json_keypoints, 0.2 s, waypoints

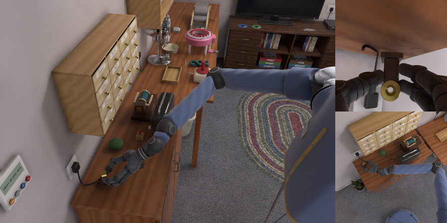R 917 130 74, 70 54 -47, -61 79 0, 21, tips 0 -22 175, 15 21 178, -15 22 177. Camera 424 762 1074, 24 -73 -63, -95 -32 0
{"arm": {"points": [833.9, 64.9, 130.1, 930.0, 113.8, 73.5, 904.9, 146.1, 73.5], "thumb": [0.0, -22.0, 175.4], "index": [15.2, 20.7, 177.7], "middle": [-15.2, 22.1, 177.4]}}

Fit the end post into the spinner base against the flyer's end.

{"arm": {"points": [810.2, 46.4, 150.8, 897.8, 101.2, 88.5, 881.2, 121.2, 88.0], "thumb": [0.0, -4.8, 168.4], "index": [15.2, 6.7, 172.7], "middle": [-15.2, 8.2, 172.5]}}
